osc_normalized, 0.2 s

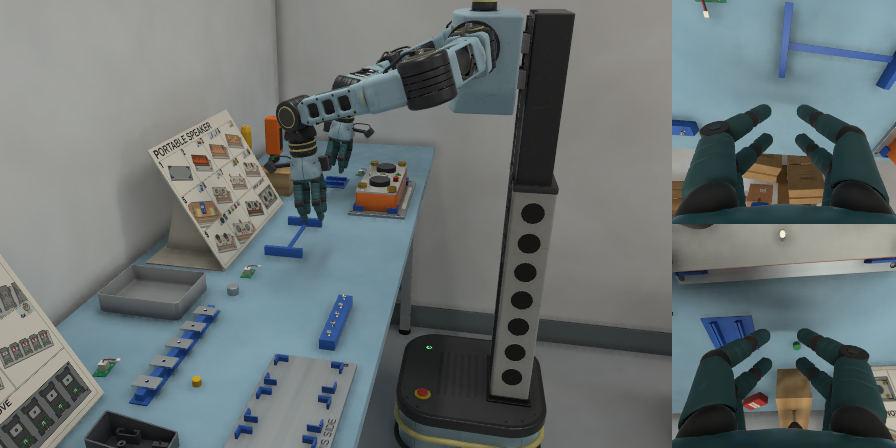R 429 -31 92, 14 -1 -99, 5 100 0, 27, tips 18 -22 131, 19 21 131, -19 21 131, -19 -22 131. L 387 394 115, -13 -3 -99, 11 -99 1, 26, tips 19 21 131, 19 -21 131, -19 -21 131, -19 21 131. Base. Camera 64 1582 597, 21 -90 -39, -98 -22 -1

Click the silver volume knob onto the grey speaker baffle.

[0.000, 0.000, 0.000, 0.000, 0.000, 0.000, 0.52, 0.000, 0.000, 0.000, 0.000, 0.000, 0.000, 0.000, 0.000, 0.000, 0.000, 0.000, 0.000, 0.041, 0.300, 0.002, -0.002, 0.000, -0.067, 0.54, 0.000, 0.000, 0.000, 0.000, 0.000, 0.000, 0.000, 0.000, 0.000, 0.000, 0.000, 0.000, 0.000, 0.000, 0.000]
